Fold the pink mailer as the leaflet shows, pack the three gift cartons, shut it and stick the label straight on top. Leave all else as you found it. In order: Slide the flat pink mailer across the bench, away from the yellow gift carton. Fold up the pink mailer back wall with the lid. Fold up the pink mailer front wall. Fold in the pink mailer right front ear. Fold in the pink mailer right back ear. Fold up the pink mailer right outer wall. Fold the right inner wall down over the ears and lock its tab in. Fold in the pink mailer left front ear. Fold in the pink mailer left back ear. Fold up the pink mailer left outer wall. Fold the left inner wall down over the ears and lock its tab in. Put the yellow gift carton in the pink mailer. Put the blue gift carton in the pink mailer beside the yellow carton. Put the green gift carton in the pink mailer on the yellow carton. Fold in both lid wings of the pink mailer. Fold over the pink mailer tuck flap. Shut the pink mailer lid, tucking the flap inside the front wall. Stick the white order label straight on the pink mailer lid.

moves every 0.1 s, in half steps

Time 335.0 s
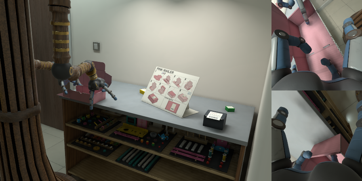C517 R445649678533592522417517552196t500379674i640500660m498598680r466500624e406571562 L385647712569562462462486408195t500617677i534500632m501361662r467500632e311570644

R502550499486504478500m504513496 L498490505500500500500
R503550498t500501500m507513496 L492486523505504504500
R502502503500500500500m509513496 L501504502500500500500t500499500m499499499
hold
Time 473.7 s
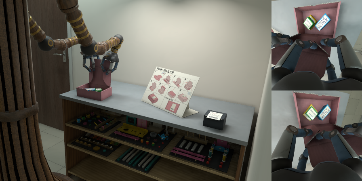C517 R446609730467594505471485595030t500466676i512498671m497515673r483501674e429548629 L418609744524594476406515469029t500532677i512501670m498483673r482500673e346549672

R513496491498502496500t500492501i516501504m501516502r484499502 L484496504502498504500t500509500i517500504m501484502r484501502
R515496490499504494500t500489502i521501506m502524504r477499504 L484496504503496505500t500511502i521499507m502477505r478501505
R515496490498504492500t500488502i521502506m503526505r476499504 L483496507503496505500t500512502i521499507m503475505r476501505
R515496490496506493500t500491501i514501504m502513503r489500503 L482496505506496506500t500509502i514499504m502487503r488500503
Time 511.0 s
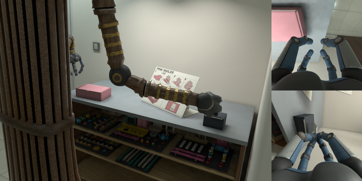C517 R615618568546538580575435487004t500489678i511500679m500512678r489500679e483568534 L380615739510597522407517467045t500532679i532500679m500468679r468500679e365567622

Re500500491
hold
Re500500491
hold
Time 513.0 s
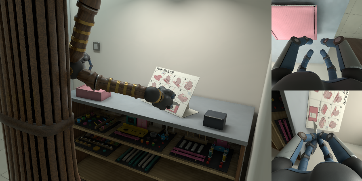C517 R551618587545538581575434489003t500489678i511500679m500511678r489500679e424564543 L398614737507598516407512466045t500532679i532500679m500468679r468500679e370565626

R375500535502496499500t499508495e396454519
R383500533t499508495r510500494e408452528
R387500531t499509495e414448534
R386500534t499509495e419440543
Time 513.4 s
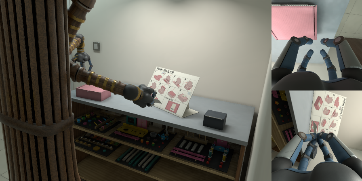C517 R525617596544538582575434490003t500489678i511500679m500511678r489500679e401553549 L398614737507598516407512466045t500532679i532500679m500468679r468500679e370565626

R386500538501498502500t499507497i491498495m499491495r508500496e424436540
R390500545501496502500t499506497i490498495e432436542
R397500553t499506497i491498495m499492496r507500496e438436541
R404502567t499506497r508500496e443436534
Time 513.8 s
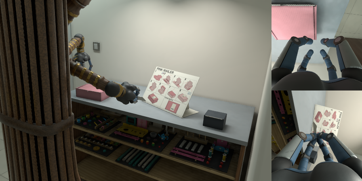C517 R501618607543538582575434491003t500489678i511500679m500512678r489500679e385538559 L398614737507598516407512466045t500532679i532500679m500468679r468500679e370565626

R409502580502498499500t499506497e451438527
R414500589500498500500t499506497e458442528
R419500593t499506496m499491495r509500495e465444531
R422500594500498500500e472450527
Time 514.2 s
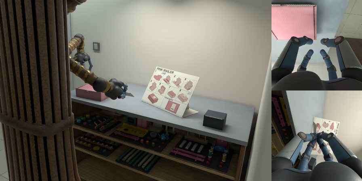C517 R482618628542538582575434492003t500489678i511500679m500511678r489500680e375524566 L398614737507598516407512466045t500532679i532500679m500468679r468500679e370565626

R422498594t499507496i490498494e473458508
R421498592t499508496i489498494m499490494r510500495e475466496
R420498590501498502500t499509495i487498493m499488493r511500494e481470499
R421498592t499508495e486478499
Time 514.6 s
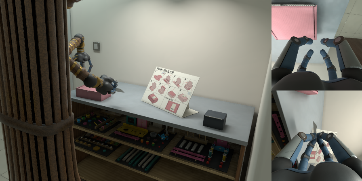C517 R465618650541537583575434492003t500489678i511500679m500511678r489500680e370516567 L398614737507598516407512466045t500532679i532500679m500468679r468500679e370565626

R422500594500498500500t499508495e489484501
R420500595t499508495e493488504
R420498595500498500500t499509495e498492505
R421498592t499509495e504500507
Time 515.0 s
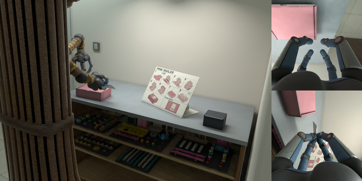C517 R447618673541537583575434493003t500489678i510500679m500511678r489500679e368513567 L398614737507598516407512466045t500532679i532500679m500468679r468500679e370565626

R422498591501498502500t499509495e508506510
R439500571501496502500t499509495e508510507
R469500531t499509495m499489493e506508503
R493498504t499509495e502504499
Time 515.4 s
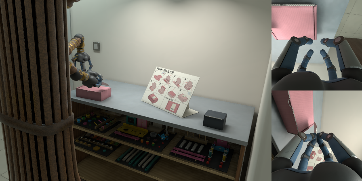C517 R437618685540537584575434494003t500489678i510500679m500511678r489500679e369514569 L398614737507598516407512466045t500532679i532500679m500468679r468500679e370565626

Rt499507496i490498494m499491495r509500495e502504499
R503498496500500500500t499506497i491498495m499493496r508500496
R503498496t499506497
Rt499506497
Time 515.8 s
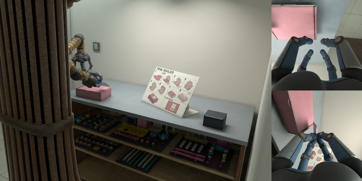C517 R437618685540537584575434494003t500489678i511500679m500511678r489500680e369514569 L398614737507598516407512466045t500532679i532500679m500468679r468500679e370565626

Rt499506497
hold
R503498496 L503496496
R504498495
L502496495
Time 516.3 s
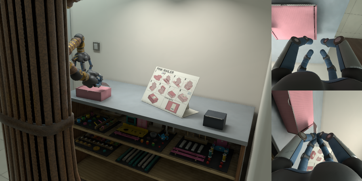C517 R437618685539537584575434494003t500489679i511500679m500511678r489500680e369514568 L398613737507598516407512466045t500532679i532500679m500468679r468500679e371565626

hold
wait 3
L503498496
hold
hold
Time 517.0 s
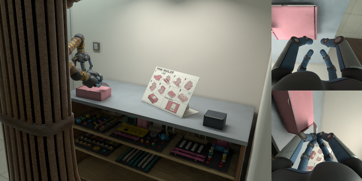C517 R437618685539537584575434494003t500489679i511500679m500511678r489500680e369514568 L399613736507598516407512466045t500532679i532500679m500468679r468500679e370565625

hold
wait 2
Le488500507
hold
hold
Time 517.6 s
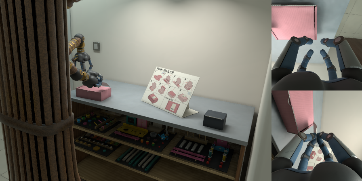C517 R437618685539537584575434494003t500489679i511500679m500511678r489500680e369514568 L398613736507598516407512466045t500532679i532500679m500468679r468500679e369565626

hold
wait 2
R504498495 B500501500
B500502500
R503498496
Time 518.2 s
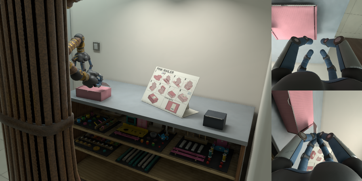C517 R437618685539537584575434494003t500489679i511500679m500511678r489500680e369514568 L398613737507598516407512466045t500532679i532500679m500468679r468500679e368565626

hold
hold
hold
B500501500
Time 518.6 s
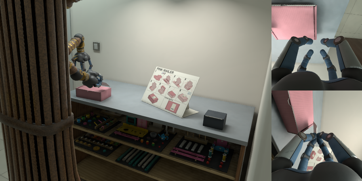C517 R437618685539537584575434494003t500489679i511500679m500511678r489500680e369514568 L398613737507598516407512466045t500532679i532500679m500468679r468500679e368565626

B498508500
B495519500
B492530500
B490538500
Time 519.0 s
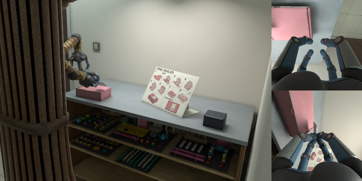C517 R429618687539538584575435494003t500489679i511500679m500511678r489500680e362514570 L389613739507598516407512466045t500532679i532500679m500468679r468500679e361565628

B488543500
B488545499
B489544499
B490539500
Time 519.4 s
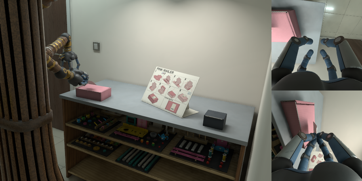C517 R407618693540537584575434494003t500489679i511500679m500511678r489500680e342514576 L368614745508598516407513466045t500532679i532500679m500468679r468500679e341565633

B492531500
B494521500
B497510500
hold
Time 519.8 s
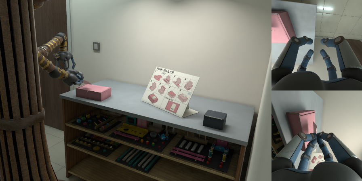C517 R400618695540537584575434494003t500489679i511500679m500511678r489500680e332515578 L361613747508598516407513466045t500532679i532500679m500468679r468500679e331565636

hold
hold
hold
hold
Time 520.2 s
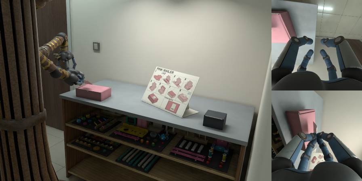C517 R401618695540537584575434494003t500489679i511500679m500511678r489500680e332514578 L362613747507598516407512466045t500532679i532500679m500468679r468500679e332565636

hold
hold
hold
hold
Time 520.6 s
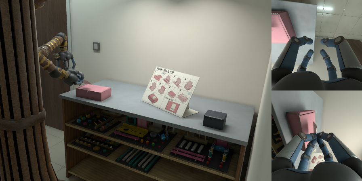C517 R400618695540537584575434494003t500489679i511500679m500511678r489500680e332514578 L361613747507598516407512466045t500532679i532500679m500468679r468500679e331565636

R530498509 L539498488
R557498521500498500500e526540502 L572498478
R571500525t499507496i490497494m498492496r509501495e535556492 L585498476
R569498526501498502500e540562485 L587496475500498500500
